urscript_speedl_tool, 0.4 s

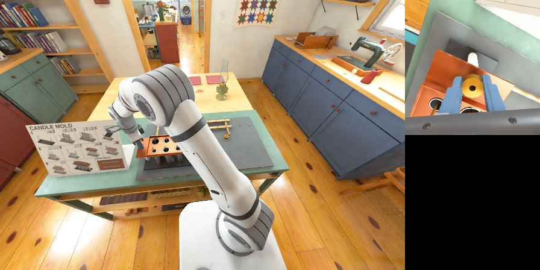R -326 574 430, 0 100 0, -61 0 79, 27. Base. Head -7 49. Camera 739, 0 75 66, 100 0 0

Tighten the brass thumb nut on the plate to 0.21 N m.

speedl(in_tool([0.000, 0.000, 0.001, 0.00, 0.00, 2.19]), a=5)
rq_move(218)
set_base([0.000, 0.000, 0.000])
set_head([0.00, 0.00])
